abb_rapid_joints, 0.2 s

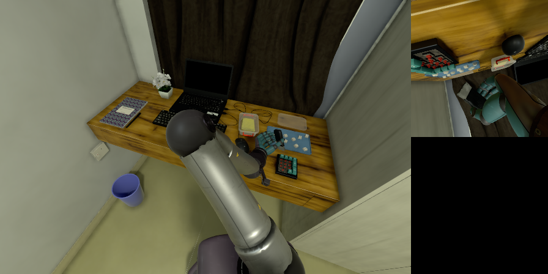R joints -44 51 -50 130 31 -46 -106, 527 -162 131, 47 -85 22, 73 24 -64, 36, tips 16 22 124, 21 72 125, 4 72 125, -12 71 122, -28 68 110. Torso joints 559. Base. Camera 21 156 694, 68 1 -74, 1 -100 0
MoveAbsJ [-43.5,50.7,-50.2,129.6,31.3,-46.4,-105.9], vmax, fine, tool0;
g_MoveTo 35.6;
Set_thumb [16.2,21.6,124.3];
Set_index [20.6,72.4,125.4];
Set_middle [4.4,72.0,125.0];
Set_ring [-12.2,70.7,121.6];
Set_little [-27.6,68.5,109.6];
Set_torso [558.8];
Set_base [0.0,0.0,0.0];

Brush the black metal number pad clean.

MoveAbsJ [-26.9,47.7,-48.3,139.4,-2.4,-72.1,-89.0], vmax, fine, tool0;
g_MoveTo 20.6;
Set_thumb [15.4,59.6,109.3];
Set_index [19.9,49.6,118.5];
Set_middle [4.8,60.3,121.2];
Set_ring [-11.6,64.2,120.1];
Set_little [-27.5,68.4,109.6];
Set_torso [560.2];
Set_base [0.0,0.1,0.0];
